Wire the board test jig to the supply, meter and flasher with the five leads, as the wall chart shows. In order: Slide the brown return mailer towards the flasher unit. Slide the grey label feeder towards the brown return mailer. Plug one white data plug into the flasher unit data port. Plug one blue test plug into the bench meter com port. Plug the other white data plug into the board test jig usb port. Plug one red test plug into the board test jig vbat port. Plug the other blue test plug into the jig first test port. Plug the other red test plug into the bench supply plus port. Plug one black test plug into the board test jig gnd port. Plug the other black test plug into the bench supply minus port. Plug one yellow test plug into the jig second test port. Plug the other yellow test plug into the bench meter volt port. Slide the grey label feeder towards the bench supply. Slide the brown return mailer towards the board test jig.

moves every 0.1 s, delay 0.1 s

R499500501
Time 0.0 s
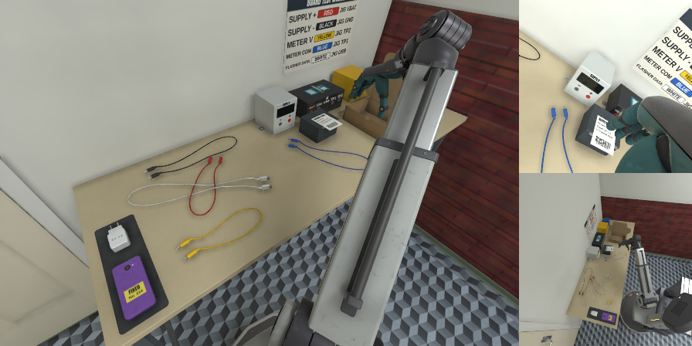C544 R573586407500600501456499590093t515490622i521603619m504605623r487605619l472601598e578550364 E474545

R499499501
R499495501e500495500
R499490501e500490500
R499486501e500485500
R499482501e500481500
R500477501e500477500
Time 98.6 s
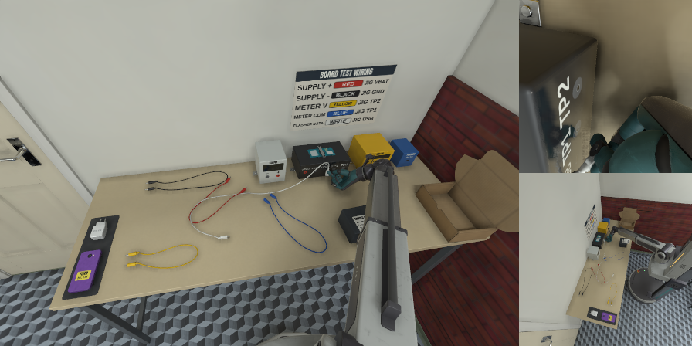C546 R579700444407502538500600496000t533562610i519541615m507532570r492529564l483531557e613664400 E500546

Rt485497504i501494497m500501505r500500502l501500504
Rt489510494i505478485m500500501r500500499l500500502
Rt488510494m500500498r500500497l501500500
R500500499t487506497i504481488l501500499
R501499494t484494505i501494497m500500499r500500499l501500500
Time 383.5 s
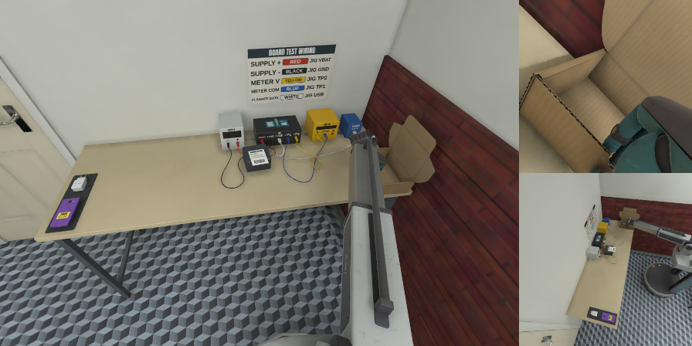C545 R625698454500600500596500527000t515538622i521555621m504552623r488551620l472554607e593644419 E500546

Rt503522489i499489496m501492496
Ri500489496m501491496r501495498
Rt502520491l500499500
hold
Rt501521490
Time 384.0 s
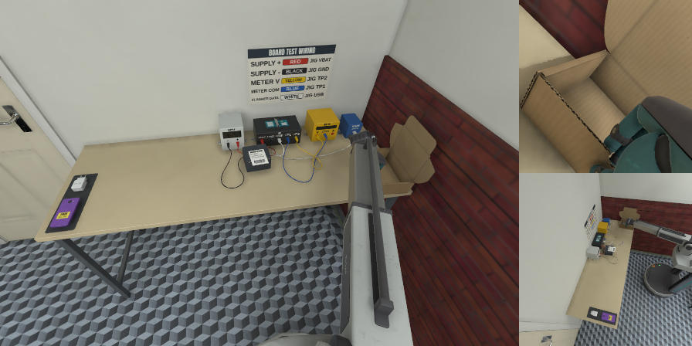C545 R625698454500600500596500527000t516541622i522555621m504551624r488548620l472550606e593644419 E500546

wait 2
R492500499
R482500498
R472500496
R466500495499499500500
R463500495
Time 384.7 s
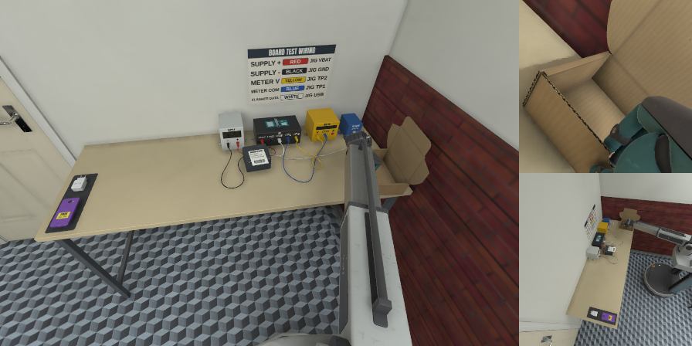C545 R618698453500600500596500527000t516540622i522555621m505551623r488548620l472550606e587644418 E500546

R462500496
R462500495500500500500
R462500495
R462500495
R463500495
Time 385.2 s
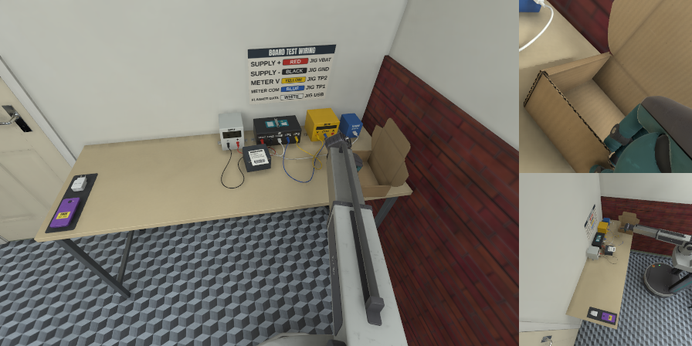C545 R600698451500600500596500528000t516540622i522555621m505551623r488548619l472550606e569644414 E500546

R463500496500499500500
R463500496
R466500495
R469500496
R471500497499499501500
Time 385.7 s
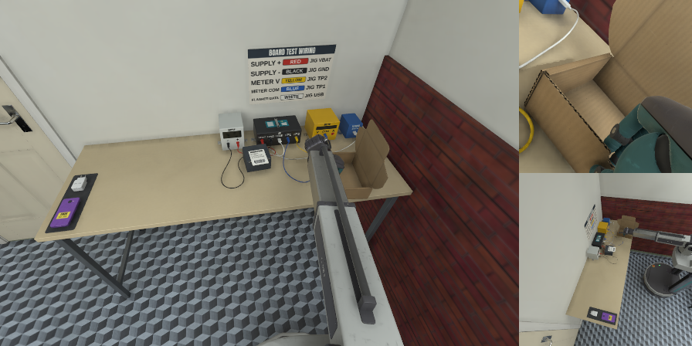C545 R579698448501600501596499529000t516540622i522555621m505551623r488547619l472550606e551644411 E500546

R472500497
R471500496
R471500496
R472500497500499500500
R472500500
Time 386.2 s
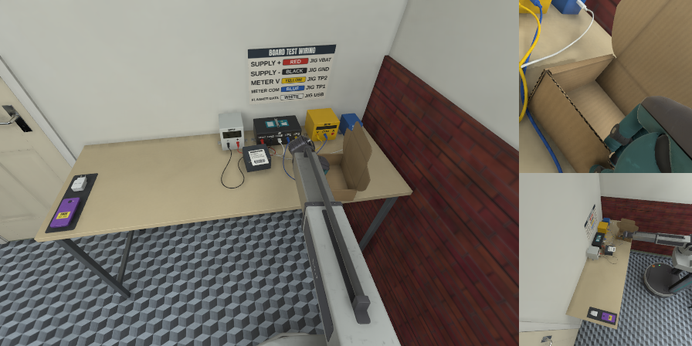C545 R563698445500600500596500530000t516541622i522555621m505551623r488547619l472550606e538643409 E500546

R475500504
R479500510t500520490i498487495r500499500
R486500515
R491500518
R495500519
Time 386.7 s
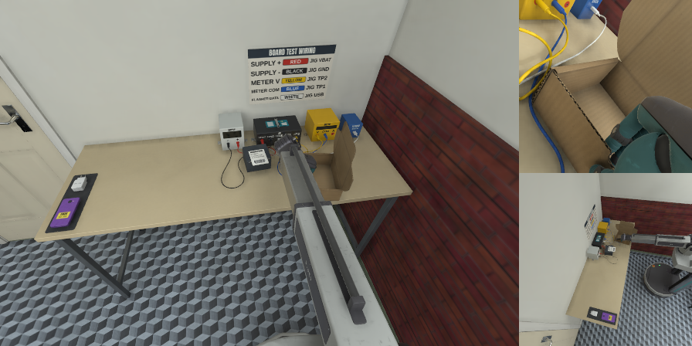C545 R549698448500600500595500530000t516541622i520555621m505550623r488546619l472550606e527643412 E500546

R497500519
R498500518
R499500515
R500500509t499520491r500499499
R500500503
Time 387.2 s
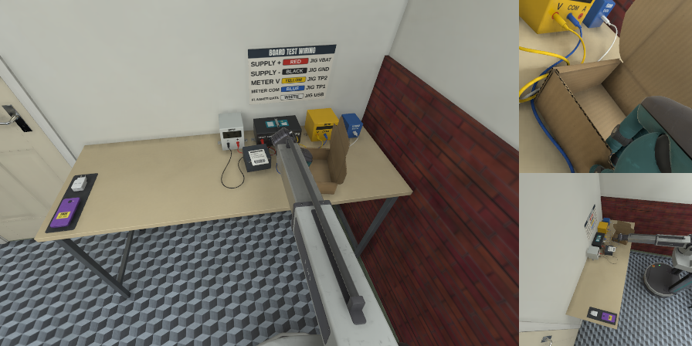C545 R547698458500600500595500530000t516541622i520555621m505550623r488546619l472550606e525644422 E500546

hold
hold
R500500501500496500500
R500500502500493500500
R500500503500491500500
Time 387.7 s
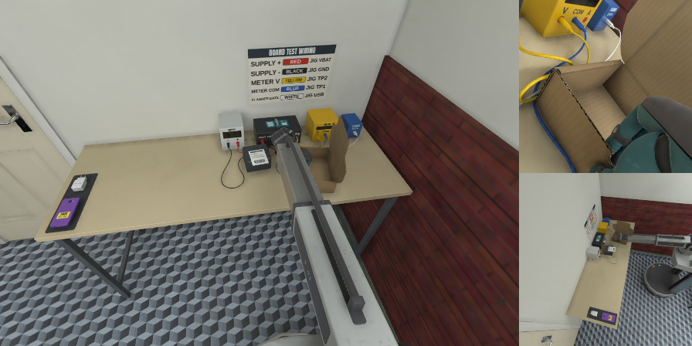C545 R546698459500600500594500534000t516541622i520556621m505550623r488545618l472550606e525644422 E500546

R500500504500490501500
R499500503500491501500
R499500503500493500500t498515493i500489496m500495497
R500500502500496500500t499505498i500496499m500498499
R501500501500498500500t500499500i501500500m500501500
